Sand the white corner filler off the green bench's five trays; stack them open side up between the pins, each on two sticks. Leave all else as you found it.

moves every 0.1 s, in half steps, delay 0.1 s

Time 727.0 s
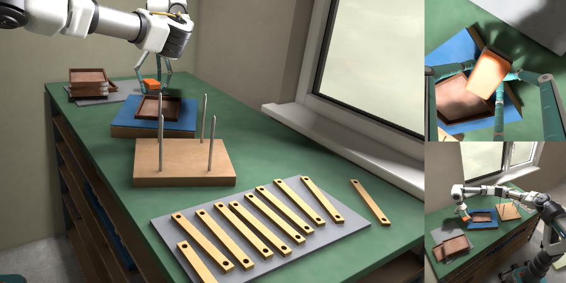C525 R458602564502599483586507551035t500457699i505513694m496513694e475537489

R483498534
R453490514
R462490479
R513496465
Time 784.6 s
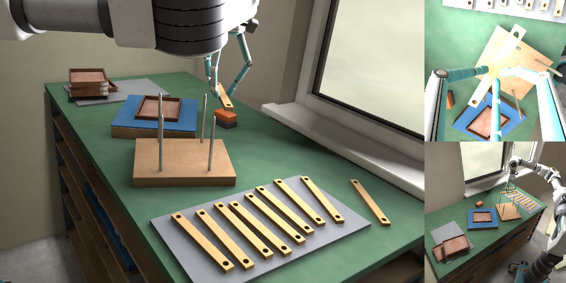C525 R510564461500600500401500484019t500480699i510509698m489509698e492508376

R498496504502500500500
hold
hold
hold
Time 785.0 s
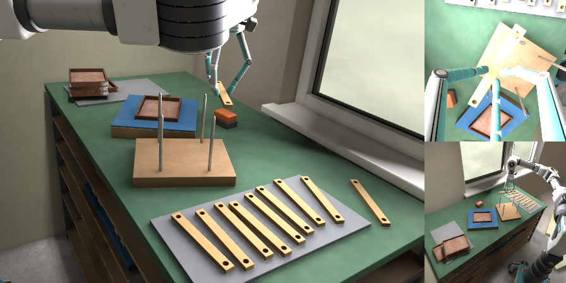C525 R511564464500600500401500485019t500480699i510509698m489509698e492508378

R480506498
R464516497
R455526496500498500500
R457532496
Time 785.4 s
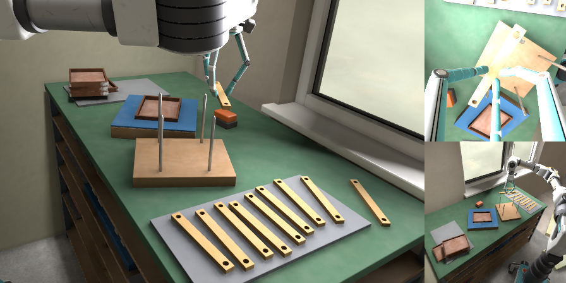C525 R509565464500600500401501485019t500480699i510509698m489509698e492508377

R472532497
R484530497
R492526499
R496524498
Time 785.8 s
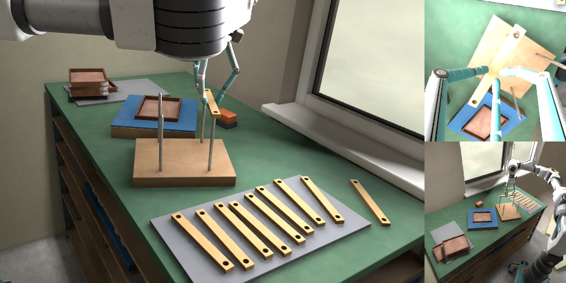C525 R504570463500600500401500484019t500480699i510509698m489509698e492510375

R496516500
hold
hold
Ri498495498
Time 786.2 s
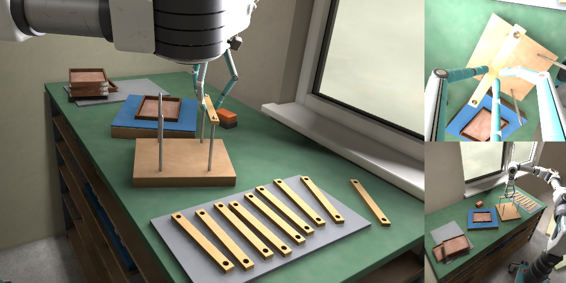C525 R503574463500600500401500484019t500480699i510509698m489509698e492511375

hold
hold
R498516498
R498538498
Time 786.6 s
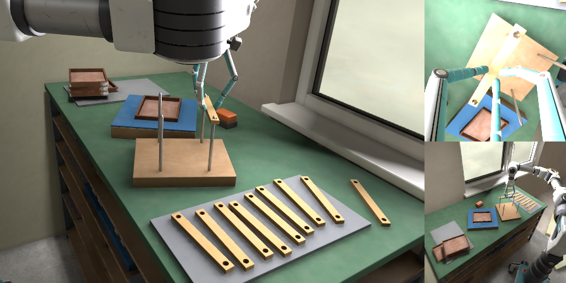C525 R503574463500600500401500484019t500480699i510509698m489509698e492511375

R498570498
R498590498
R498604500
R498606500
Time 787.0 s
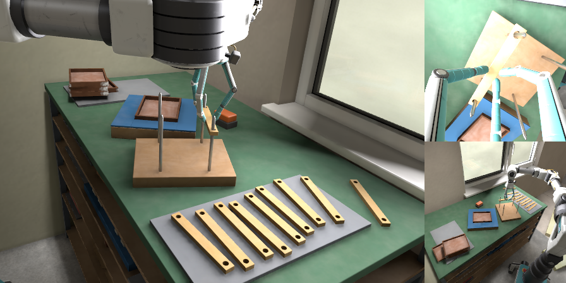C525 R503584463500600500401500484019t500480699i510509698m489509698e492513375

R498598500
R498586498
R498566498e500510502
R498544498e500504504
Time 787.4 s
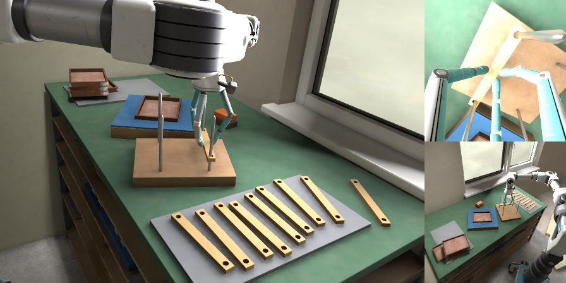C525 R503601463500600500401500484019t500480699i510509698m489509698e492517375

R498524500
hold
hold
hold
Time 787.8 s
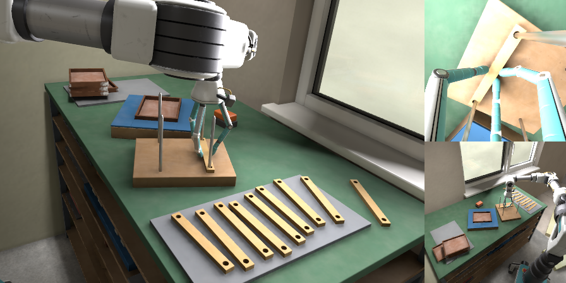C525 R504607463500600500401500484019t500480699i510509698m490509698e492517376

Rt500505499i499496500m502496499
Rt500502500i500499500m501499500
Rt500499500i501500500m499500500
Rt500499500i501500500m498500500
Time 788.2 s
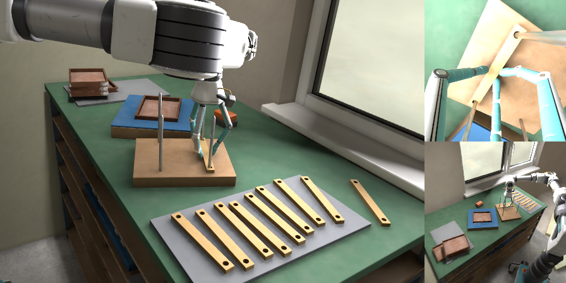C525 R504607463500600500401500484021t500479699i511510698m489510698e492517376

Rt500498500i502500500m498501500
Rt500497500i503501500m497501500
Rt500495500i504502500m496502500
Rt500495500m497501500
Rt500495500
hold
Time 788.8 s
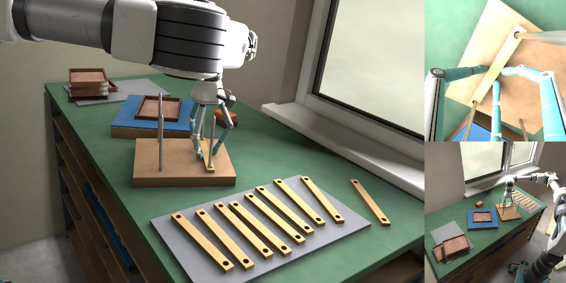C525 R504607463500600500401500484029t500475699i515512698m485512698e492517376

hold
hold
R496476498t500498500i504501500m495502500
R496452498t500498501i506501501m494502501
R496416500t500500501i506501501m494501501
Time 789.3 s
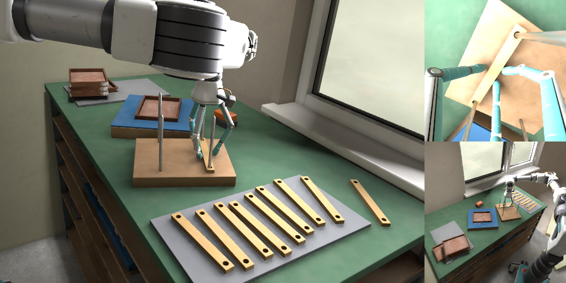C525 R504606463500600500401500484033t500472699i516512698m484512698e492517376

R496388500t500503501
R496366500t500503500
R496356496i501500501
R497354490500498500500
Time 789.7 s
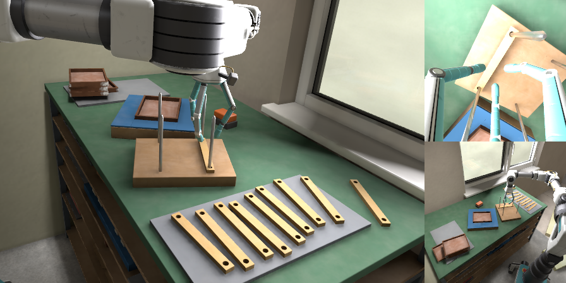C525 R503591463500600500401500484039t500473700i522513699m478513699e492514375

R496360476498496500500i501500500m499500500
R496392438498490500500
R495428400498484500500
R494466370500480500500
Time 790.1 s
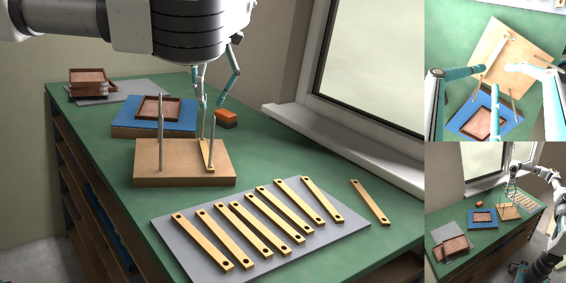C525 R503569460500600500402501482039t500474699i523513699m478513699e491510372

R495492356500478500500
R495514356500476500500
R495532358498476500500
R496550364498476500500
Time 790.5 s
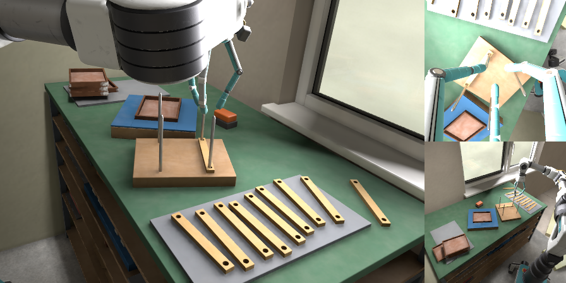C525 R503565438501600501404501470040t500474699i523513699m477513699e485512352

R494564370498476500500
R495576376498476500500
R495584380500476500500e417538403
R496588384500478500500e416540413
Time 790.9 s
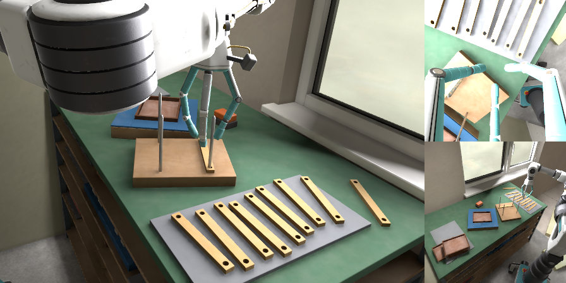C525 R503575416501600500410501457040t500474699i523513699m477513699e472514333

R496590388500478500500e414538419
R496588390500478500500e420518433
R495580398500480500500e422512439
R494564416500484500500e440510457
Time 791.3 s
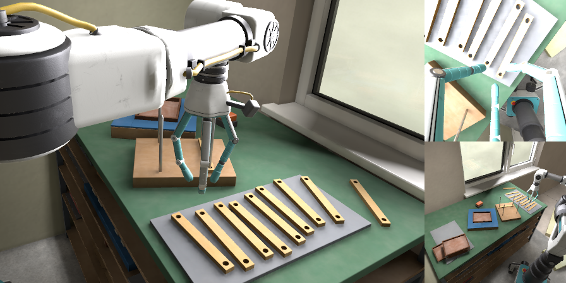C525 R503590397500600500416500446040t500474699i523513699m477513699e458519319

R494548438500488500500
R497526464
R499512484
hold
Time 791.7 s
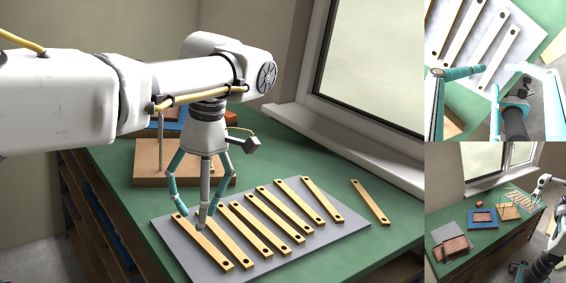C525 R502600385500600501420500440040t500474699i523513699m477513699e449520313

hold
hold
R498496500
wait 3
R500496502
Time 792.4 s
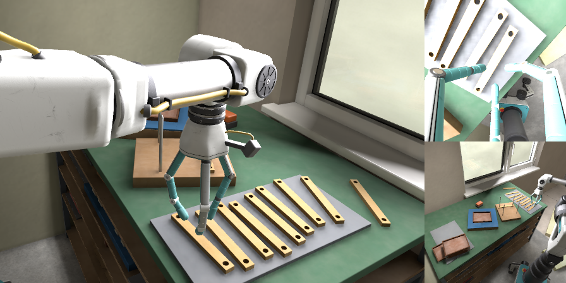C525 R502600384500600500420500439040t500474699i523513699m477513699e449520312

hold
hold
R498498500
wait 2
R498512500
R500528500
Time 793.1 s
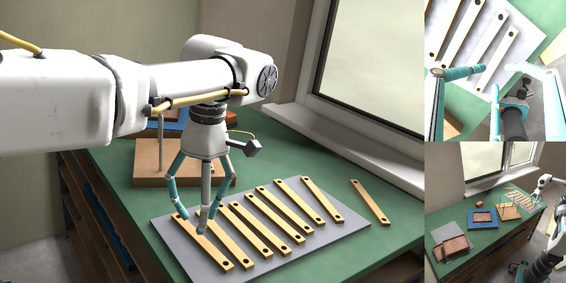C525 R503600384500600500420500439040t500474699i523513699m477513699e449520312

R500544500
R500552500e506508503
R498548500e509510507
R498536500
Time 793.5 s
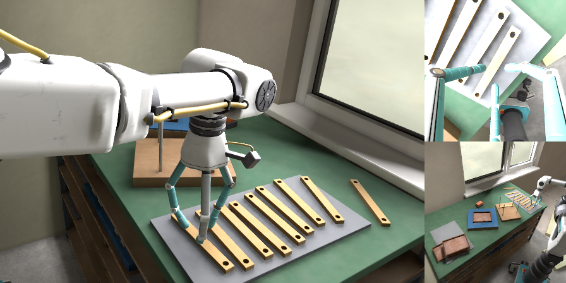C525 R503607384500600500420500439040t500474699i523513699m477513699e450520313

R498522500
R498508500
hold
hold
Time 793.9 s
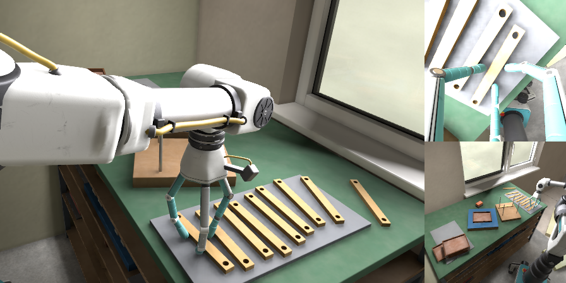C525 R503612384500600500421500439040t500474699i523513699m477513699e451521313

Rt500503500i498499500m502499500
Rt500508500i493496500m507496500
Rt500512500i490494500m510494500
Rt500501500i498499500m501499500
